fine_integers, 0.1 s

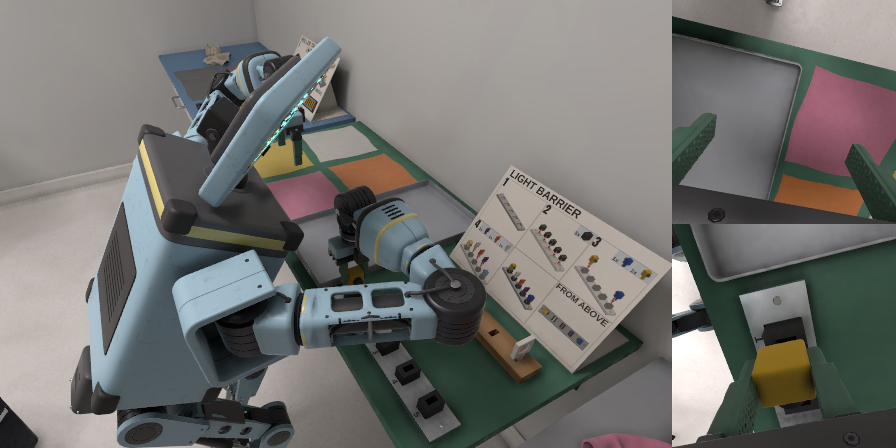R 364 -97 101, 0 -1 -100, 100 0 0, 39. L 346 236 284, 1 0 -100, 1 100 0, 110. Base. Camera 4 -721 830, 35 70 -62, 89 -45 0
36371,-9651,10104,22201,22129,-164,3933,34561,23597,28377,116,31340,-74,11000,0,0,0

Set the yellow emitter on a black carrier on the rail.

36433,-9570,10104,22201,22127,-173,3363,34570,23597,28379,115,31340,-74,11000,-1,6,0
